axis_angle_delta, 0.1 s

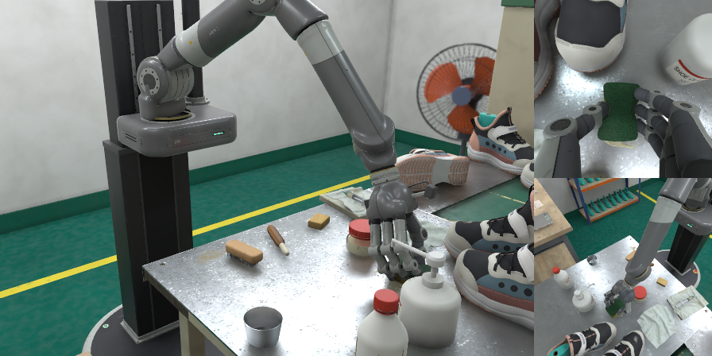R 743 179 816, 48 -4 -88, 11 -99 11, 42, tips 0 -35 177, 30 27 178, 0 30 179, -30 30 178. Camera 1272 -623 1351, -73 58 -35, 62 78 1

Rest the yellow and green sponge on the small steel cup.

position: 0.0 -1.4 -0.1; rotation: -0.47 0.59 -0.66 0.1; gripper: 2.7; thumb: 0.0 0.5 -0.2; index: 0.0 0.0 0.0; middle: 0.0 -0.3 -0.1; ring: 0.0 -0.3 -0.1
